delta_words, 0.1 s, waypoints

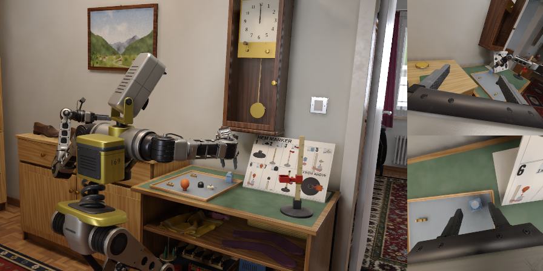R 159 466 1881, 20 89 41, 90 0 -43, 59. L -504 244 1931, 93 7 36, 36 -4 -93, 110. Base. Camera 570, 1 16 99, 100 -4 0

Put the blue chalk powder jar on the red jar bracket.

R right 3 down 25 away 6 tipaway 0 close 3 L right 0 B500500500
